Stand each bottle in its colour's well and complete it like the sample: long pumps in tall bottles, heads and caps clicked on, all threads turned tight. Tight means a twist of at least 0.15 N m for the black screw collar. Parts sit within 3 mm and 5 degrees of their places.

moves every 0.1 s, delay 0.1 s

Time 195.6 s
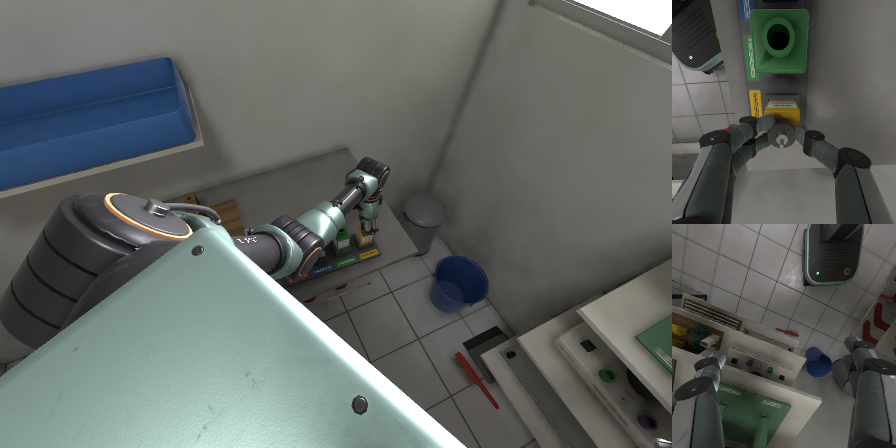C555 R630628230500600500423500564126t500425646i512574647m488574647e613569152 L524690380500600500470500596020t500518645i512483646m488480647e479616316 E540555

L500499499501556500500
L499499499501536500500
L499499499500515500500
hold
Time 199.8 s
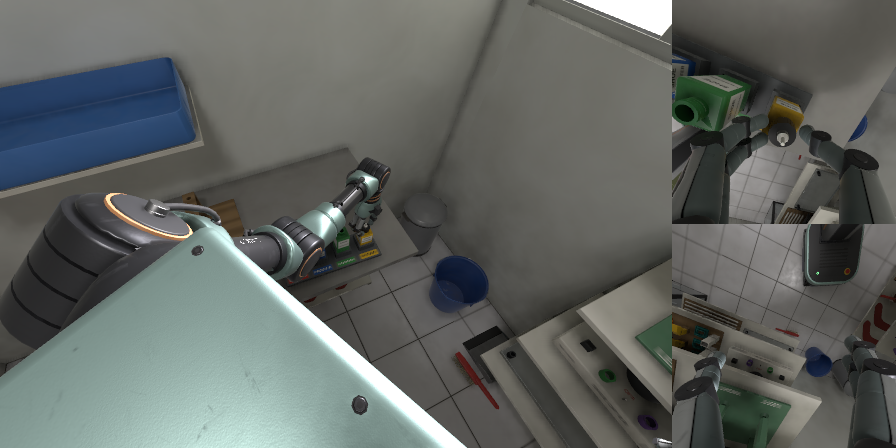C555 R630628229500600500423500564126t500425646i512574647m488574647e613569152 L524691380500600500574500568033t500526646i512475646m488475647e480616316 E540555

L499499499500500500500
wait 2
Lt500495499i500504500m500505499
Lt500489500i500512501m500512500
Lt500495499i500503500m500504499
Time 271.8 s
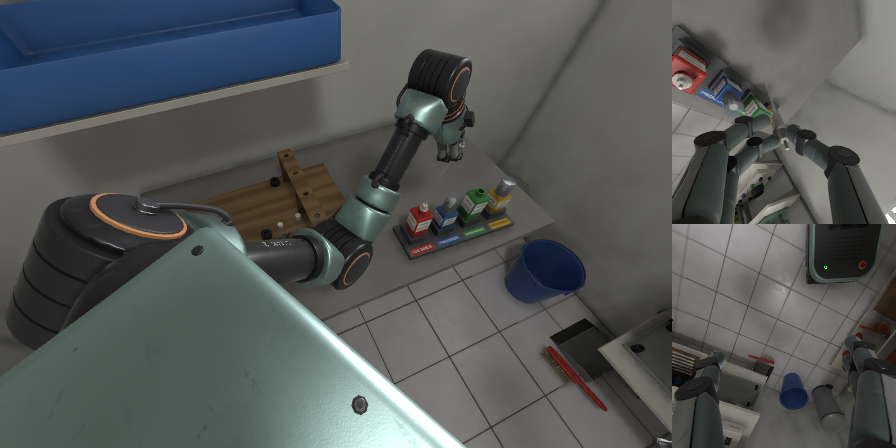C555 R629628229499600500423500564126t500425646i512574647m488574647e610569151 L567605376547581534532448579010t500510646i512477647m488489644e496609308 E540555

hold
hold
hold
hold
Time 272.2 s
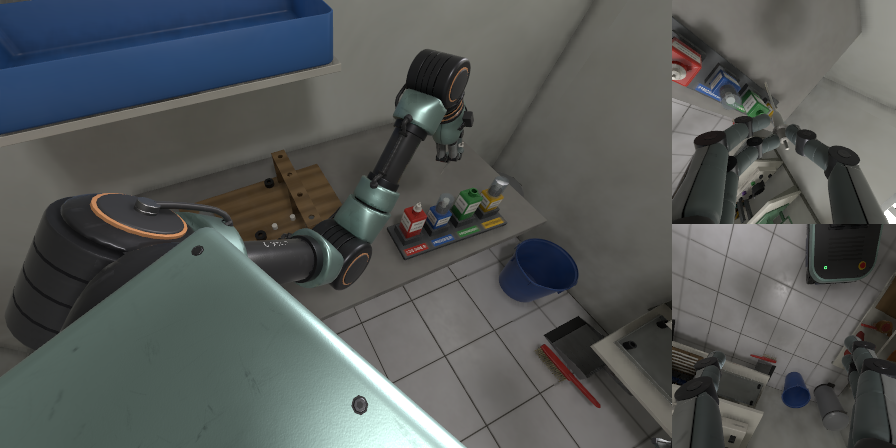C555 R630627230500600500423500564126t500425646i512574647m488574647e614569152 L567605376548581534531448579010t500510646i512477647m488489644e501609310 E540555

hold
hold
hold
hold
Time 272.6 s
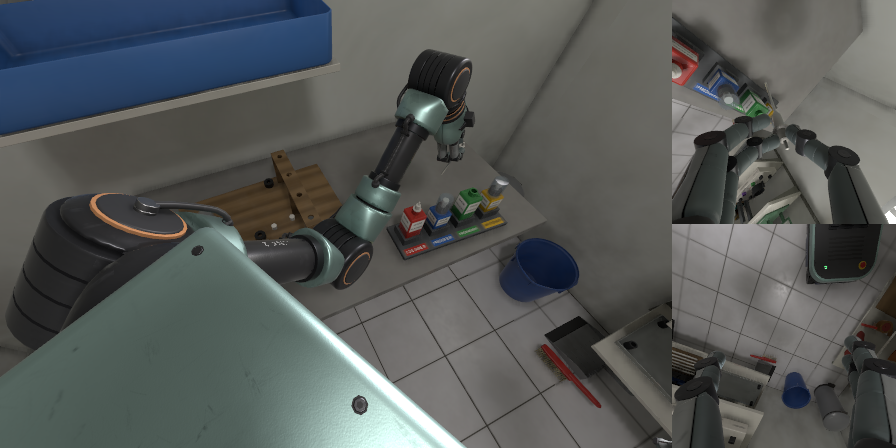C555 R630628230500600500423500564126t500425646i512574647m488574647e612570152 L568605376548581534532448579010t500510646i512477647m488489644e500609309 E540555

hold
hold
L512498499495501501500
L524495498489503501500
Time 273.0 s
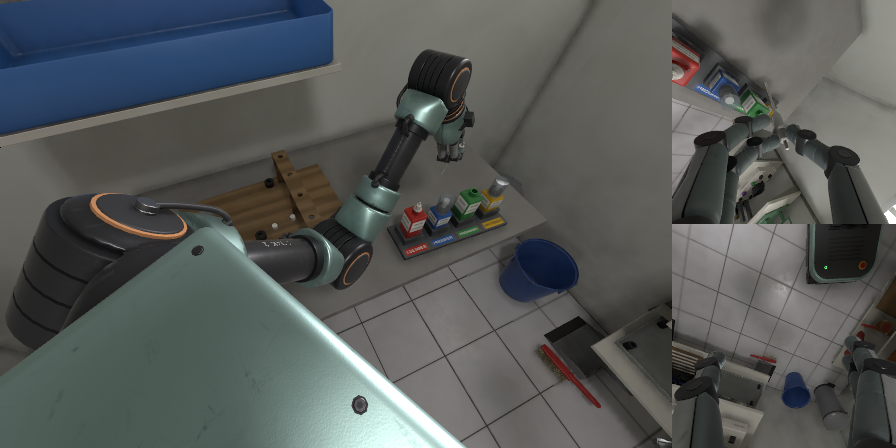C555 R630628230500600500423500564126t500425646i512574647m488574647e613570152 L568605376548581534532448579010t500510646i512477647m488489644e501609309 E540555

L532493497483504501500
L533493498479504502500
L530494498481504502500
L523498498485503501500
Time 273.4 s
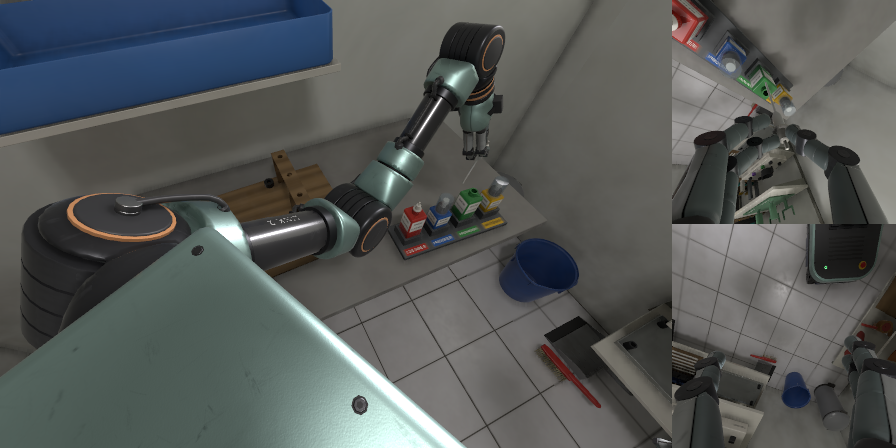C555 R630628230500600500423500564126t500425646i512574647m488574647e613570152 L580603375547587513537467587010t500510646i512477647m488489644e507596318 E540555

L515505497490502500500
L506509498495501499500
L501507499498501499500
hold
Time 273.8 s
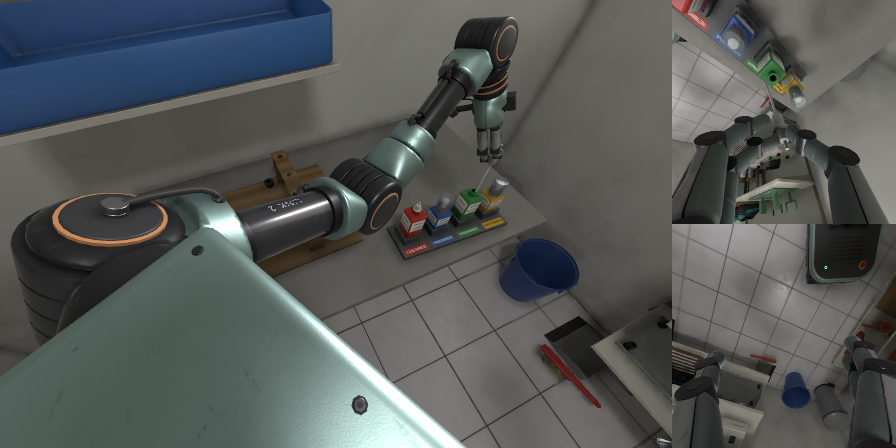C555 R630628230500600500423500564126t500425646i512574647m488574647e613569152 L587605374546589498540482590010t500510646i512477647m488489644e510586323 E540555

hold
hold
L499501499507500499500
L499501499512500498500
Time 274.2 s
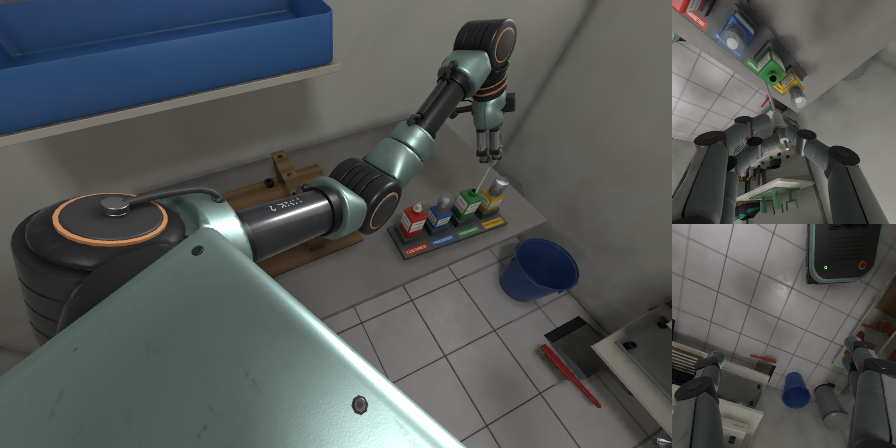C555 R630628230500600500423500564126t500425646i512574647m488574647e613570152 L588606374546589498540481590010t500510646i512477647m488489644e510586323 E540555

L499501498509500498500
L499499499504500499500
hold
hold
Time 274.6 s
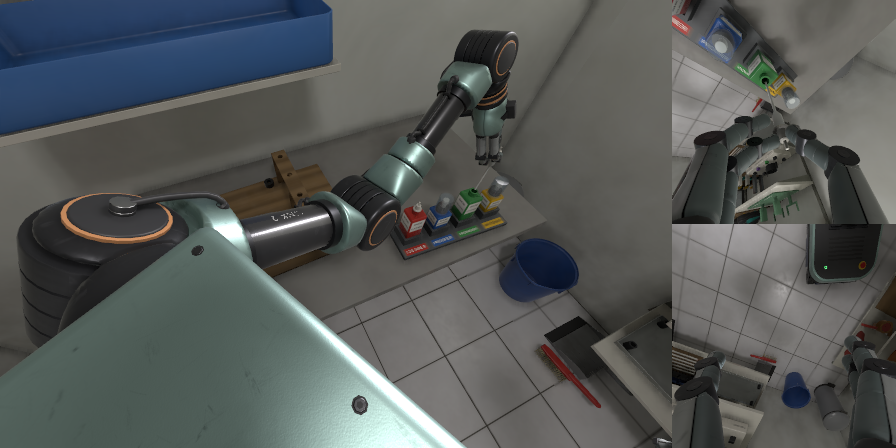C555 R630628230500600500423500564126t500425646i512574647m488574647e613570152 L588607374548587507540471587010t500510646i512477647m488489644e510592319 E540555

hold
L498501500
L498503500
L498505500
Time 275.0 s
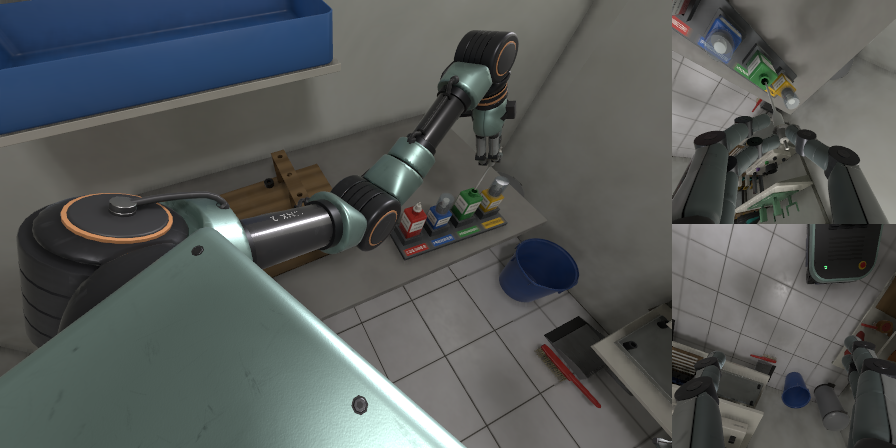C555 R630628230500600500423500564126t500425646i512574647m488574647e613570152 L588607374548587507540471587010t500510646i512477647m488489644e510592318 E540555

L498505500
L498505500
hold
hold
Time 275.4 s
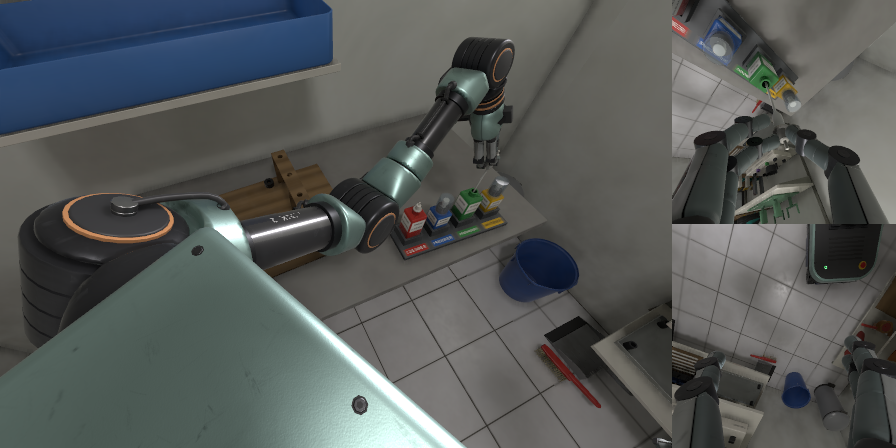C555 R630628230500600500423500564126t500425646i512574647m488574647e613570152 L588610374548587507540471587010t500510646i512477647m488489644e510593318 E540555

L499499500
hold
L498500500
L498504499
L499509499
L499516499
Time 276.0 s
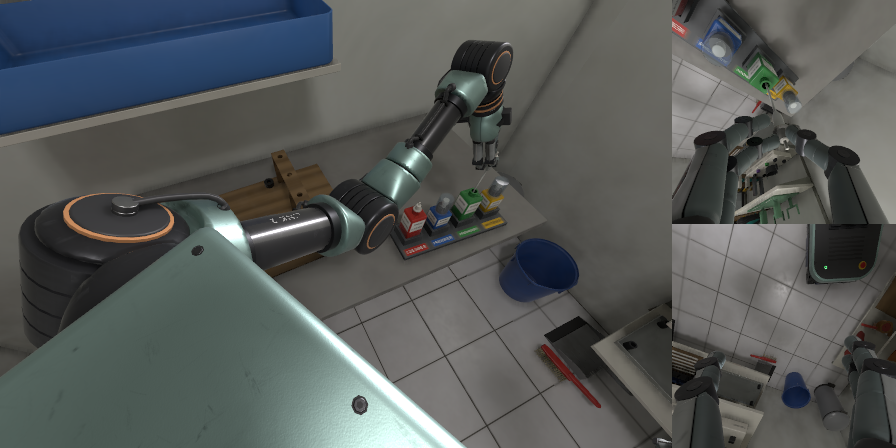C555 R630628230500600500423500564126t500425646i512574647m488574647e613570152 L588611374548587507540471587010t500510646i512477647m488489644e510593318 E540555

L498520499
L498522500
L498522500
L499523500
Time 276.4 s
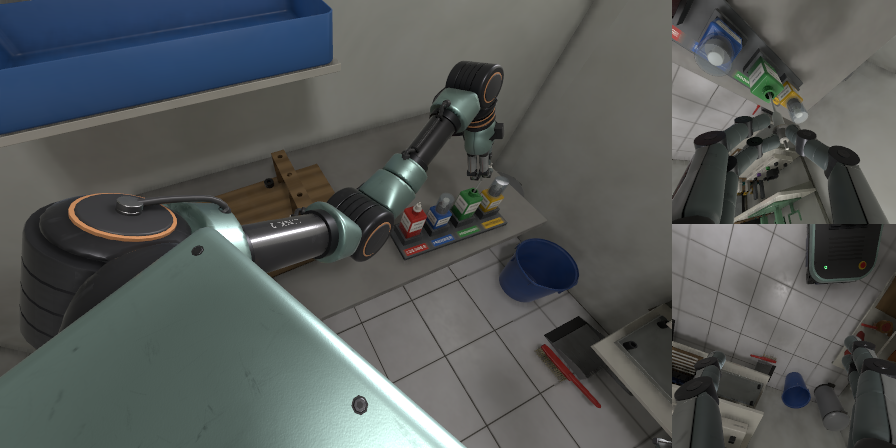C555 R630628230500600500423500564126t500425646i512574647m488574647e613570152 L588620374548587507540471587010t500510646i512477647m488489644e508596316 E540555

L498523499
L498519500
L498515500
L499512500
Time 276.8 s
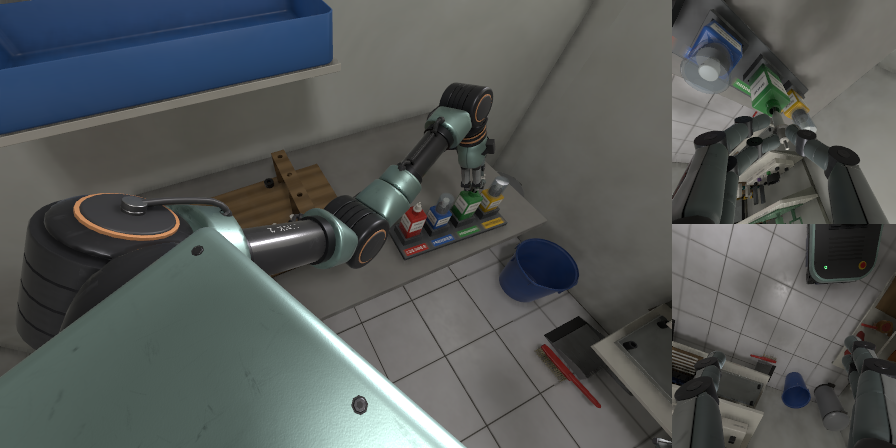C555 R630628230500600500423500564126t500425646i512574647m488574647e613570152 L588629374548587507540471587010t500510646i512477647m488489644e507599315 E540555

L499512499
L498510499
L498509500
L498507500
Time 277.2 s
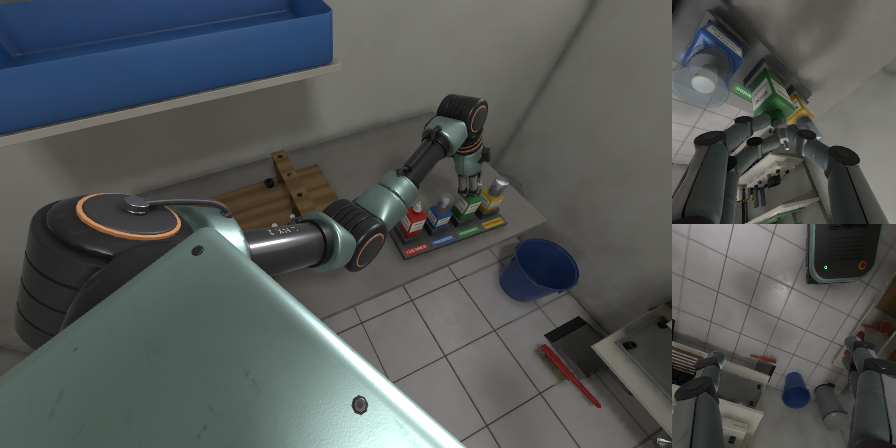C555 R630628230500600500423500564126t500425646i512574647m488574647e613570152 L588633374548587507540471587010t500510646i512477647m488489644e506601314 E540555

L499506500
hold
hold
hold
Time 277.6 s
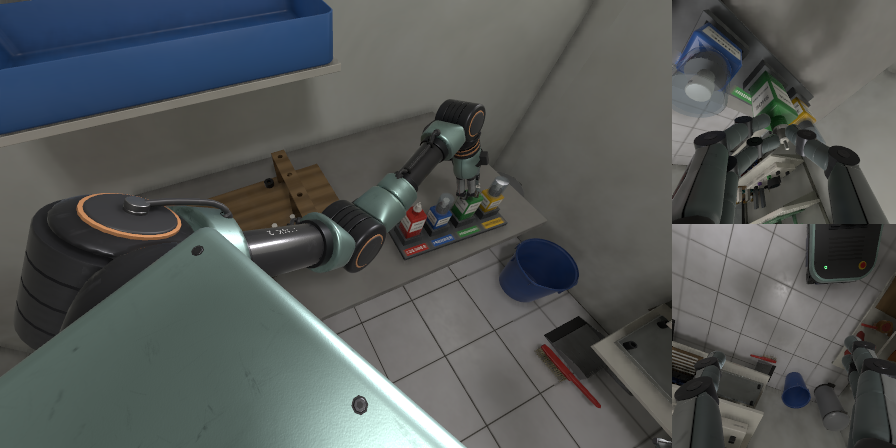C555 R630628230500600500423500564126t500425646i512574647m488574647e613570152 L588636374548587507540471587010t500510646i512477647m488489644e506601314 E540555

Lt500501500m500506498
L498499499501501500500t500501500m500502499
L498499499500500500500i500499500m500499500
L497498500t500500499i500498500m500497500
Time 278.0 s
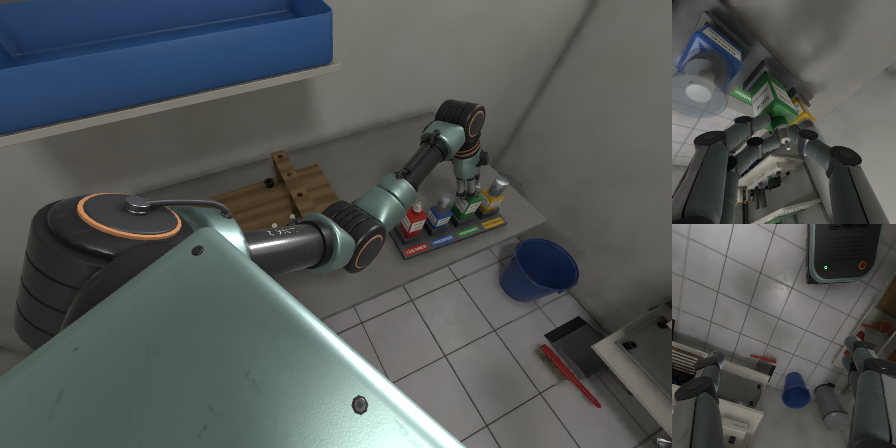C555 R630628230500600500423500564126t500425646i512574647m488574647e613570152 L588636374548587507541470586012t500512646i512477647m488490644e506602314 E540555

L493489499t500502499i500496500m500496500
L487480499t500504500i500495500m500496500
L482480504502499500500t500515500i500490500m500488502
L478486511503498500500t500513500i500494499m500490502
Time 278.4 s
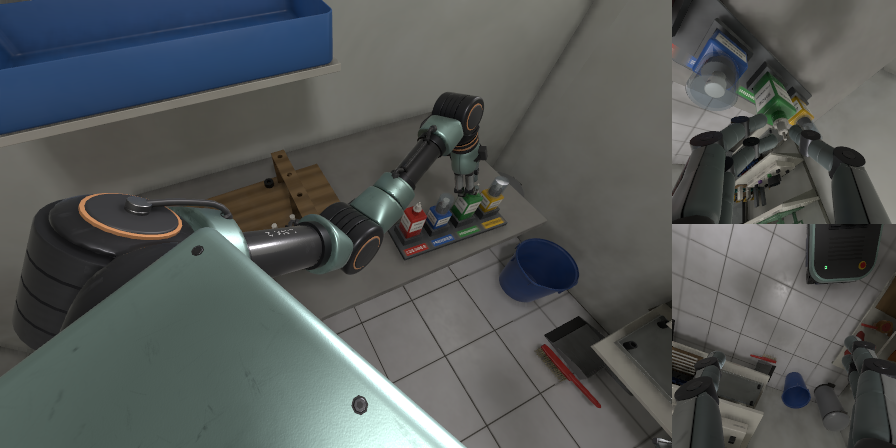C555 R630628230500600500423500564126t500425646i512574647m488574647e613570152 L585631374548587508540471587019t500515646i512473647m488485644e505603313 E540555

L467492521505496501500i500499500m500492502
L456497529508495502500i500504500m500496501
L448503533509495502500i500506500
L447506532509495503500
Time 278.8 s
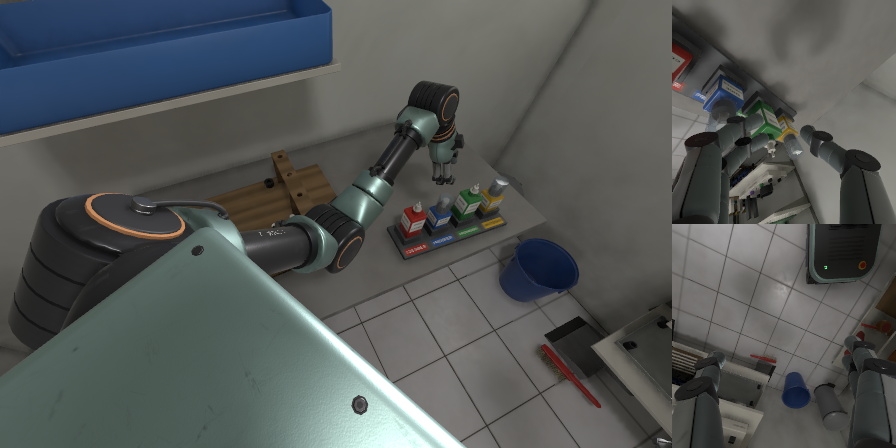C555 R630628230500600500423500564126t500425646i512574647m488574647e613570152 L570629384546587518535463586037t500527645i512471647m488475646e497607316 E540555

L446508532510495504500
L446508531510495505500
L447509530510495505500
L445509531511494506500m500499500
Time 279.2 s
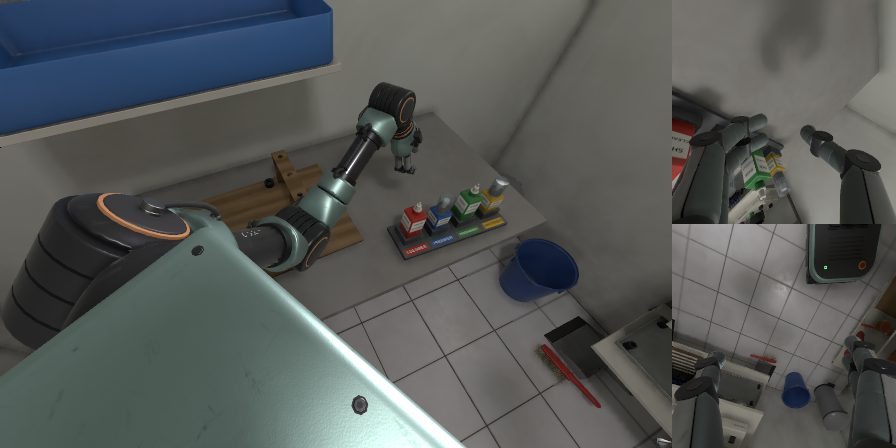C555 R630628230500600500423500564126t500425646i512574647m488574647e613570152 L551632395540586531532455583035t500527645i512474647m488475646e482612319 E540555

L446509530510494506500
L446507529510495507500
L445505528509495507500
L444504527509495508500
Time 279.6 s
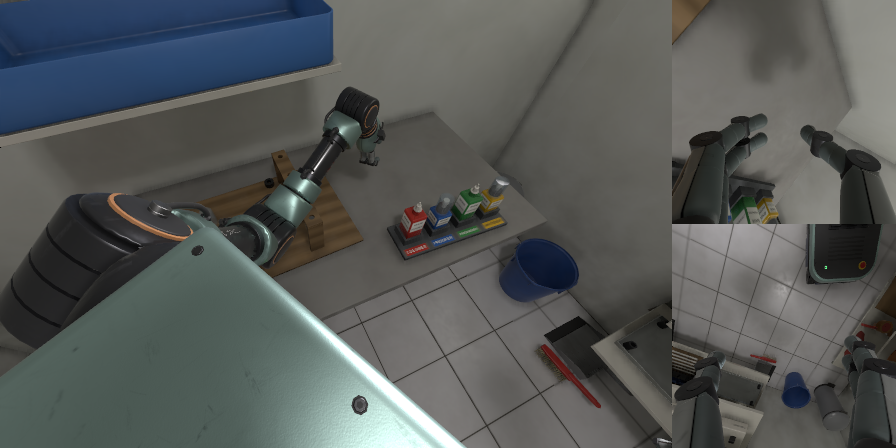C555 R630628230500600500423500564126t500425646i512574647m488574647e613570152 L526636410528583548531445578036t500527645i512474647m488474646e466615322 E540555

L443502527508495509500
L442500526507495510500
L442498526506495510500
L441498525506494510500
